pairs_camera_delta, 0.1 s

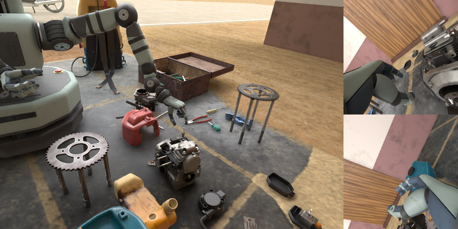R -359 -96 557, 97 -20 -11, 9 79 -61, 34, tips 13 16 105, 19 63 105, 6 62 105, -9 34 55. L 35 34 891, 23 95 23, -87 10 49, 26, tips 12 -13 104, 13 -67 106, 5 -37 62, -8 -34 56. Camera 646, 6 -86 -51

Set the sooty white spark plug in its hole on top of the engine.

R: position x=+0 y=+0 z=+0 rotation rx=+0.0 ry=+0.0 rz=+0.1 grip=-1 thumb thumb_x=+0 thumb_y=-1 thumb_z=+0 index index_x=+0 index_y=+0 index_z=+0 middle middle_x=+0 middle_y=+0 middle_z=+0 ring ring_x=+0 ring_y=+0 ring_z=-1 | L: position x=+1 y=-3 z=+18 rotation rx=+1.9 ry=-8.4 rz=-1.3 grip=-4 thumb thumb_x=+0 thumb_y=-1 thumb_z=+0 index index_x=+0 index_y=+5 index_z=+0 middle middle_x=+0 middle_y=+0 middle_z=+0 ring ring_x=+0 ring_y=+0 ring_z=+0
